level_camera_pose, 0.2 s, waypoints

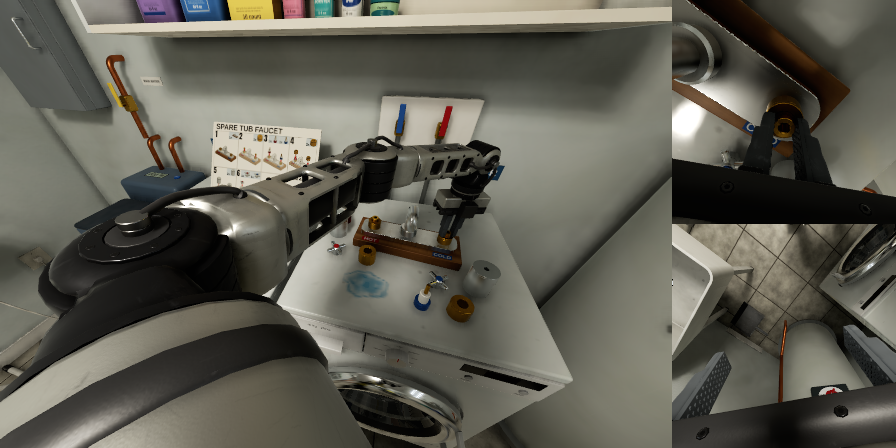R 439 54 -155, 0 100 0, -58 0 82, 110. L 306 392 472, -1 100 0, 100 1 5, 19. Base. Head 55 38. Camera 474, 0 61 79, 100 0 0
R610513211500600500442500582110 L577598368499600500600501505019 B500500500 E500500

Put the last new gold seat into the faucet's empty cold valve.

L577598368499600500600501505033 B500500501 E497500
